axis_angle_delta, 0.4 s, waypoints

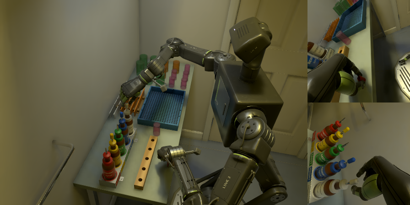R 498 -138 234, 32 -15 -93, 76 63 17, 13, tips 15 27 124, 15 67 126, 7 42 73, -10 40 66, -21 39 60. L 299 50 21, 0 0 -100, -20 98 0, 2, tips 15 -34 124, 16 -58 126, 6 -44 70, -10 -40 61, -21 -40 55. Base. Camera 410 800 1021, -3 -77 -64, -100 2 2

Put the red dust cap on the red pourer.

right position: 0.0 -1.1 2.9; rotation: 0.01 -0.02 -1.00 2.2; gripper: 2.0; thumb: 0.0 -0.5 0.0; index: 0.0 0.5 0.0; middle: -0.1 0.1 0.1; ring: 0.0 0.0 0.0; little: 0.0 0.0 -0.1
left position: 1.7 0.4 5.2; rotation: -0.01 0.01 1.00 3.0; gripper: 0.0; thumb: 0.1 -0.7 -0.2; index: 0.1 0.7 -0.2; middle: 0.0 0.0 -0.4; ring: 0.0 -0.1 -0.2; little: 0.0 0.0 -0.2
base: 0.0 0.0 0.0
